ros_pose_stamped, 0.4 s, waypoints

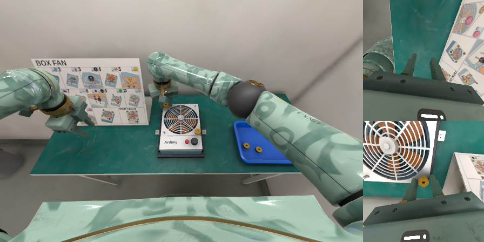R 540 64 90, 1 1 -100, -28 96 1, 32. L 389 341 141, 0 0 -100, 100 -7 0, 36. Base. Camera 153 -1 563, 53 -1 -85, -2 -100 0
right_pose: {position: {x: 0.5404, y: 0.0636, z: 0.0898}, orientation: {x: -0.142, y: 0.990, z: 0.005, w: 0.004}}
right_gripper: {position: 0.0324}
left_pose: {position: {x: 0.3890, y: 0.3415, z: 0.1410}, orientation: {x: -0.730, y: -0.683, z: 0.003, w: 0.000}}
left_gripper: {position: 0.0357}
base: {forward: 0.0000, left: 0.0000, turn_left: 0.000}

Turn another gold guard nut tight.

right_pose: {position: {x: 0.5408, y: 0.0628, z: 0.0893}, orientation: {x: -0.142, y: 0.990, z: 0.004, w: 0.004}}
right_gripper: {position: 0.0004}
left_pose: {position: {x: 0.3888, y: 0.3412, z: 0.1411}, orientation: {x: -0.730, y: -0.684, z: 0.002, w: -0.001}}
base: {forward: 0.0000, left: -0.0001, turn_left: 0.000}
